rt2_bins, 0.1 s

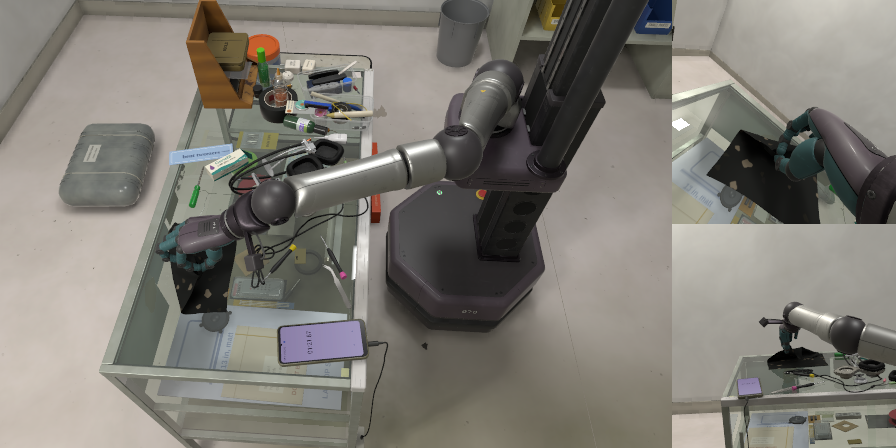R 689 495 809, 30 5 -95, 94 16 31, 14, tips 14 33 122, 20 40 111, 5 84 111, -13 107 122, -32 96 106. Camera 385 966 1631, 3 -58 -81, -100 -6 0

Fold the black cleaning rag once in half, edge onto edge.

0 123 127 125 127 129 116 255 128 128 128 128 128 128 128 128 128 128 128 128 128 128 128
